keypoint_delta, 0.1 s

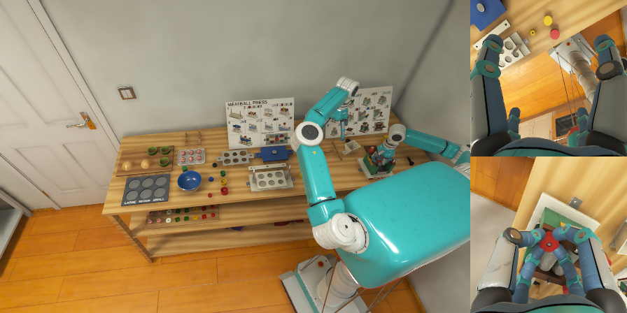R 740 1084 865, -1 100 -1, 21 1 98, 17, tips 0 -14 122, 16 0 122, 0 16 123, -15 0 122. L 407 793 834, 0 100 0, 94 0 35, 126, tips 0 73 123, 73 0 123, 0 -73 123, -73 0 123. Base. Camera 1211, -3 76 65, 100 4 0

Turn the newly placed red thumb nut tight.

R499499501495501519508500481t500520487i472500481m500472481r527500482 L500500500 B500500500
